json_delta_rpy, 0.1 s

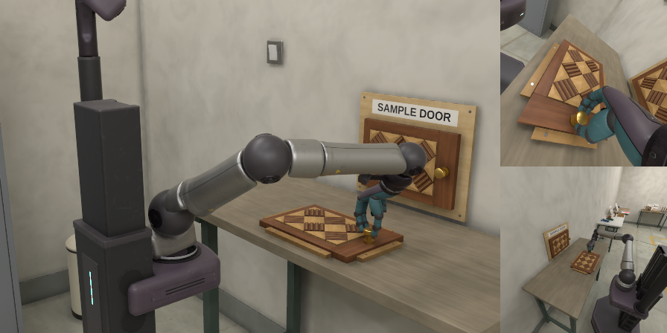R 460 -291 854, 0 -1 -100, 25 97 -1, 23, tips 14 28 124, 24 66 125, 6 66 125, -10 40 61, -21 40 55. Base. Camera -620 -1150 1377, 61 75 -26, 78 -63 0

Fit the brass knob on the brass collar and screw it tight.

{"arm": {"position": {"x": -0.4, "y": -0.2, "z": 0.2}, "rotation": {"roll": 0.1, "pitch": -0.3, "yaw": -11.2}, "grip": 0.08, "index": {"index_x": -0.3, "index_y": 1.4, "index_z": -0.1}, "ring": {"ring_x": 0.0, "ring_y": 0.0, "ring_z": -1.1}, "little": {"little_x": -0.5, "little_y": -0.2, "little_z": -1.4}}}
